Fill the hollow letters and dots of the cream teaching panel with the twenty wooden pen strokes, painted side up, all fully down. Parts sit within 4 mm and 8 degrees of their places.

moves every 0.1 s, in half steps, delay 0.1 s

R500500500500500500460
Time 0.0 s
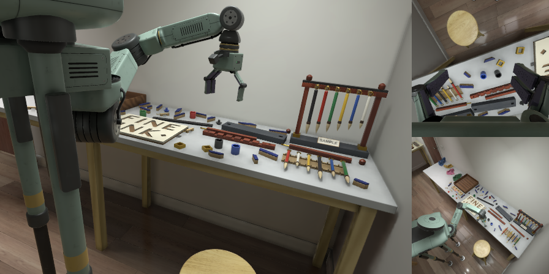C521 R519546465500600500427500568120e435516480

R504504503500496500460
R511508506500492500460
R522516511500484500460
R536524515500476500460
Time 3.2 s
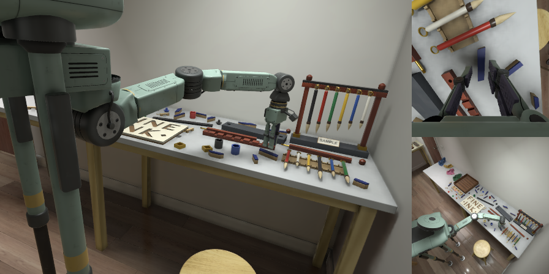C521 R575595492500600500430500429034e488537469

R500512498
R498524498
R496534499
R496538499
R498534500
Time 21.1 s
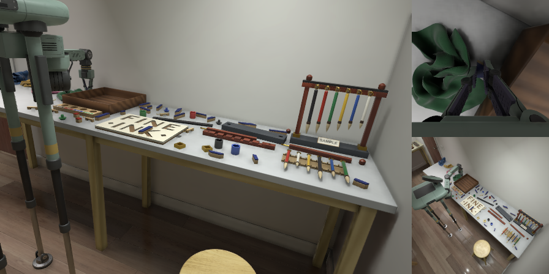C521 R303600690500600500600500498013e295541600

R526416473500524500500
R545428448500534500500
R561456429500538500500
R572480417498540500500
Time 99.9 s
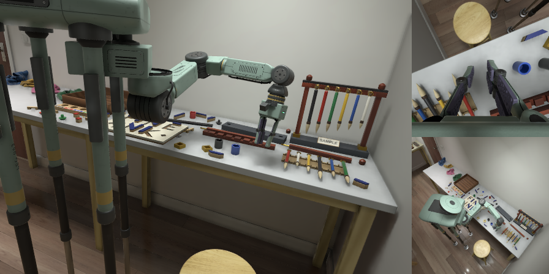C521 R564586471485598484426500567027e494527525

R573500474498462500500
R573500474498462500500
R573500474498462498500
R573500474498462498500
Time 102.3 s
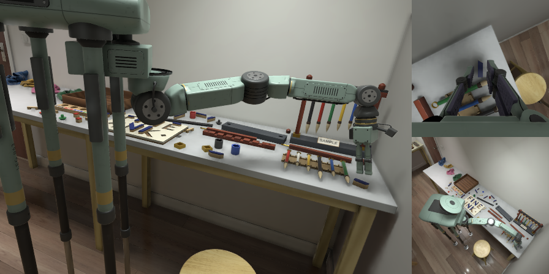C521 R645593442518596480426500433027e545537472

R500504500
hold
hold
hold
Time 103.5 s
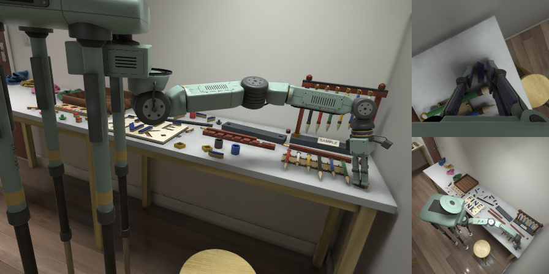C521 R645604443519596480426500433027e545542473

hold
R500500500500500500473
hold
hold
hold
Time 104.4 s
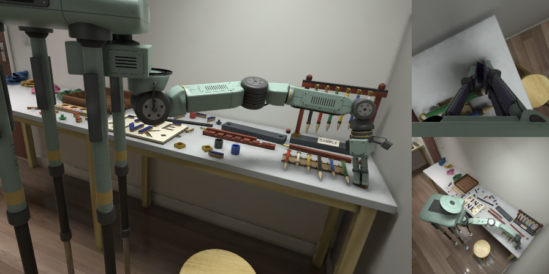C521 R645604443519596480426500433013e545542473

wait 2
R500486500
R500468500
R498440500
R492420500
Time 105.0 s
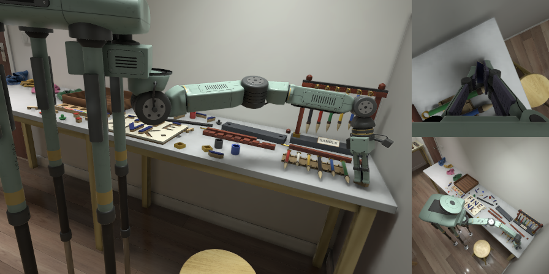C521 R645601443519596480426500433013e545541473

R465416501e472436537
R432430503
R403456505
R389482504
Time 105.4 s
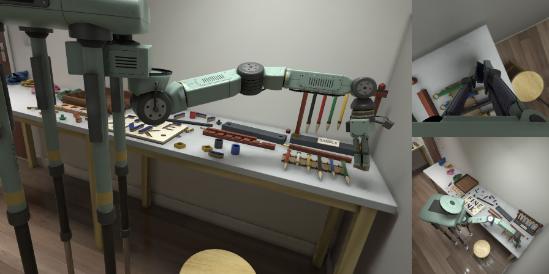C521 R638585443519596480426501433013e540528480

R385500503e432476594
R389502502e439508590
R406502501e449512569
R426500501
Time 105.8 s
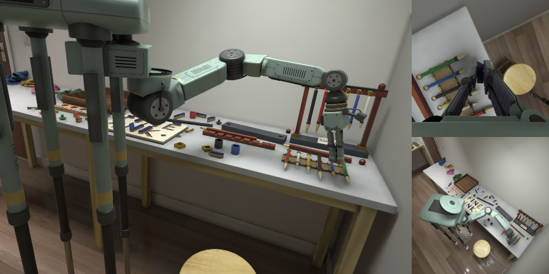C521 R615582443520596480426501433013e525522500

R447500501
R467500500e484508519
hold
R496502501
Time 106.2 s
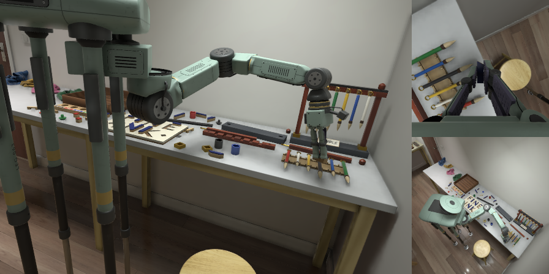C521 R603582443519596480426501433013e518522508

R500500500
hold
hold
B500501504
B499502511
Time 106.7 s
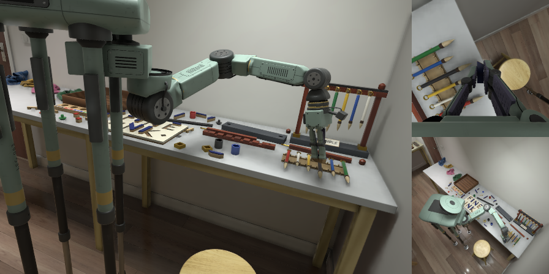C521 R603582443519596480426500433013e518523508

B498503519
B497503526
B496504533
B495506540
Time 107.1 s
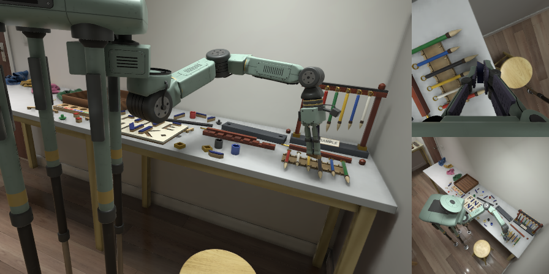C521 R601582454520596481429500429013e513523515

B495507547
B494508553
B494508560
B493509564
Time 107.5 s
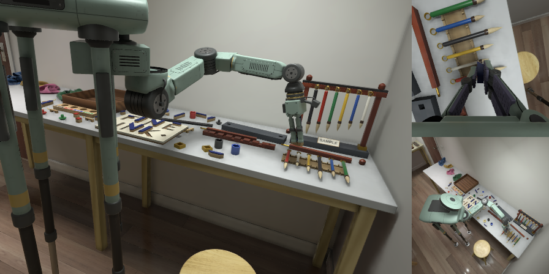C521 R595583483522596483440500420013e499523531

B492510569
B491510573
B491510577
B491511580
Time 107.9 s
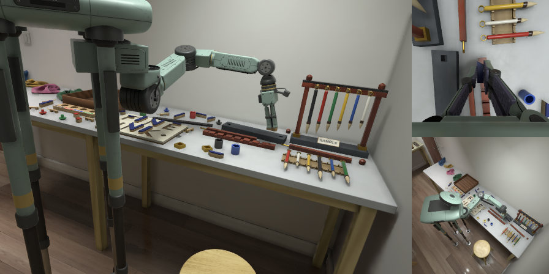C521 R578583523525596488457500410013e475523552

B491511581
B491512582
B491512585
B490512584
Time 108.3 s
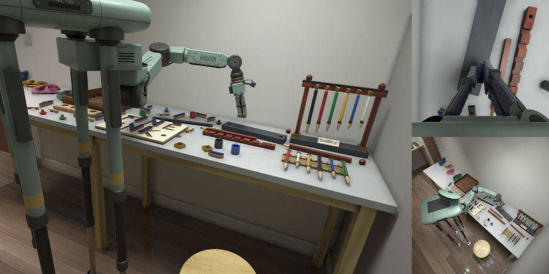C521 R549583566527596494479500402013e441523569

B490511582
B491511581
B491511578
B491510575
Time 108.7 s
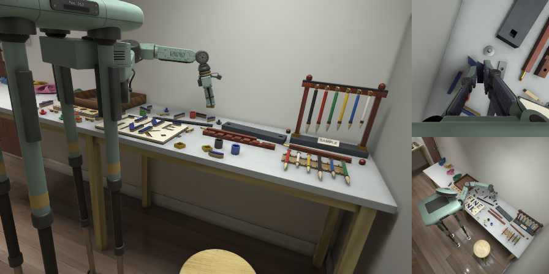C521 R508582602528596501503500400013e404523579

B492510572
B493509567
B493509563
B493508558
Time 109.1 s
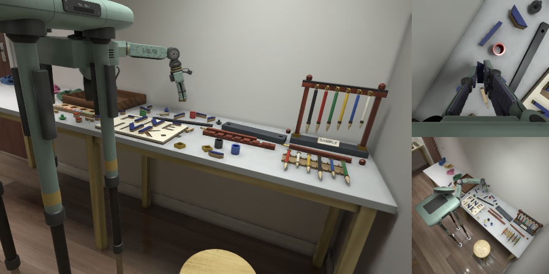C521 R468582624527596507524500403013e370523579

B494507552
B495506545
B496506537
B497505531
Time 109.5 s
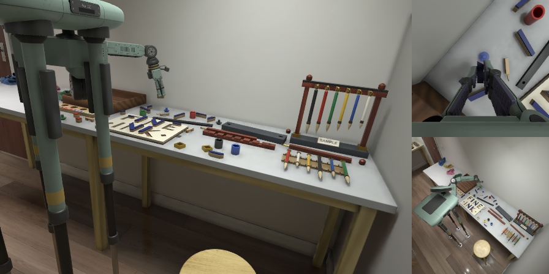C521 R435582634526596511539500408013e346523575

B498503523
B499502515
B499501507
hold
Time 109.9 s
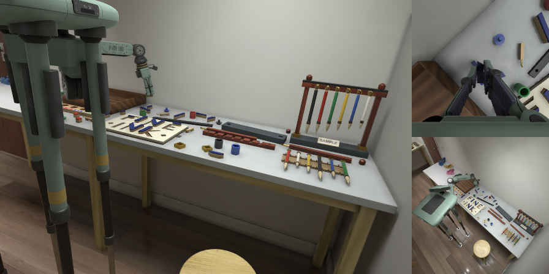C521 R420582637525596513546500411013e335523572

hold
R500500500
hold
hold
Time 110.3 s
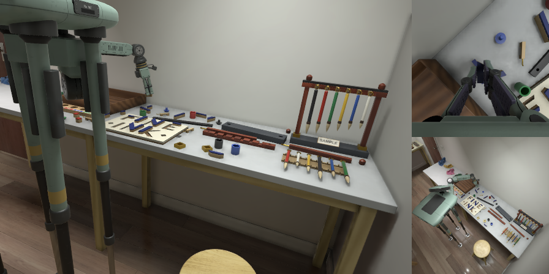C521 R419582637524596513546500411013e334523572

hold
R498500489500504500500
R497500477500510500500
R495500456500518500500
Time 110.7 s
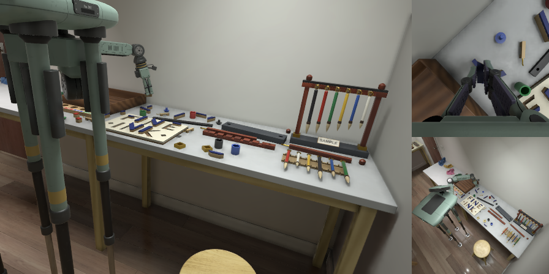C521 R419583636525596513545500411013e334523571

R494500440500526500500
R491500425500532500500
R490500418498536500500
R489500412498538500500
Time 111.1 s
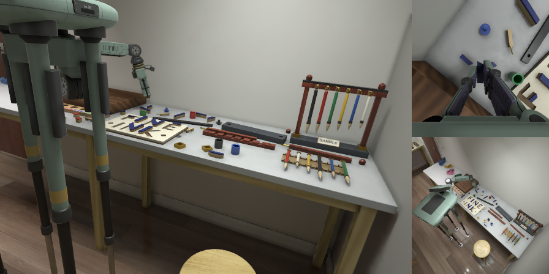C521 R417582625526596509529501404013e327523567

R489500414498538500500
R489500412498540502500
R491502414498540502500
R491504414498538500500
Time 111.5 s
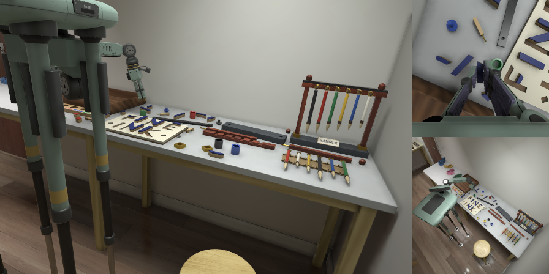C521 R415582606528596501502501400013e320525561

R490508416498538500500
R489522422498538500500
R492538437498534500500
R495552462498524500500
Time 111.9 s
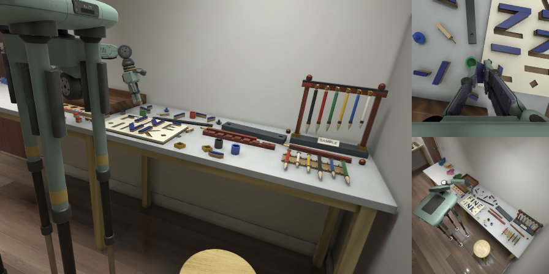C521 R413585589527596493474501403013e314529557

R499556484500514502500
R501544496500506500500
R500528498500502500500
R498516500
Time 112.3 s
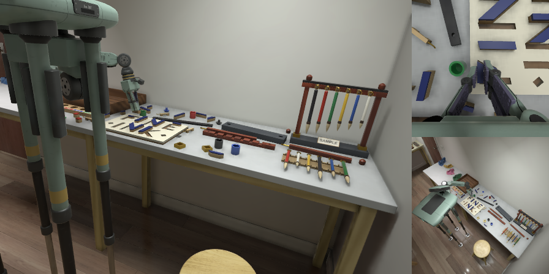C521 R413595584526596490463500407013e313535558

R500510502
R500506502
hold
hold
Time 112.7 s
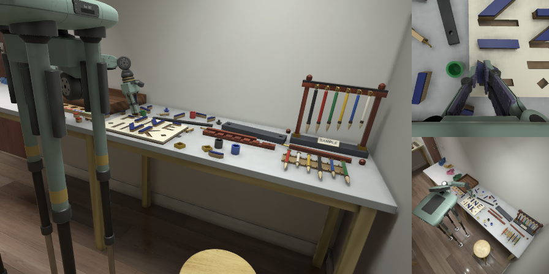C521 R413598584526596490463500407013e313536558

R502504500
R502510500
R500510500
R500508500
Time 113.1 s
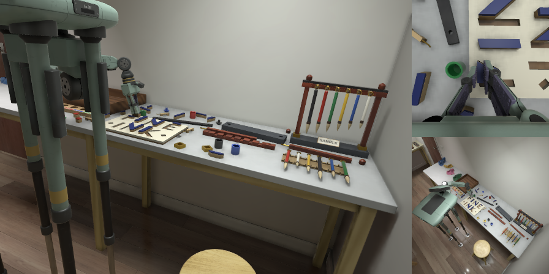C521 R413599584526596490463500407013e313536558

R500506500
R500508500
R500508500
R500510500
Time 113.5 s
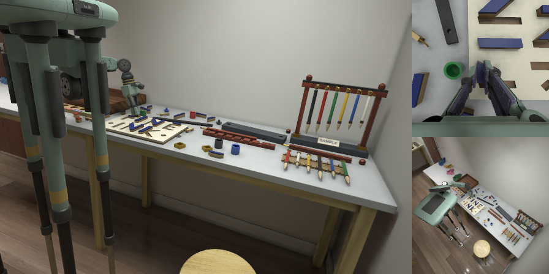C521 R413601584526596490463500407013e313537558

R500508500
R500506500
hold
hold
R500502500500500500510
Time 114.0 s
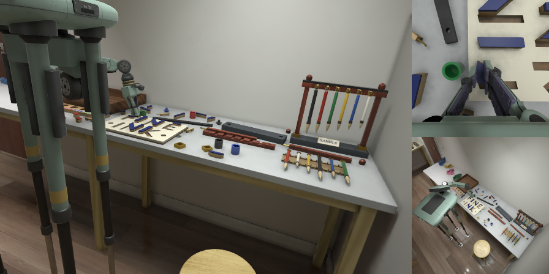C521 R413602584526596490463500407013e313538558

R500502500500500500506
hold
hold
R500494500
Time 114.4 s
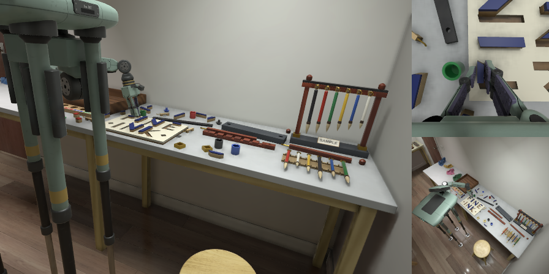C521 R413602584526596490463500407018e313538558

R500482500
R494460499502500502500
R482434498501500504500
R458430494503500507514
